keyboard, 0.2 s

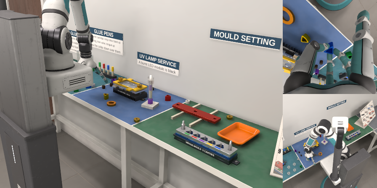R -293 544 1514, 0 100 1, -51 -1 86, 16, tips 0 -15 146, 99 -32 141, 10 13 146, -11 13 146, -98 -32 141. Base. Camera 633, 0 37 93, 100 -1 0

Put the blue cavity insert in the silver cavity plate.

> d19 r28 s16 e3 x15 index 2 -1 -2 middle -1 0 0 little -2 0 -1
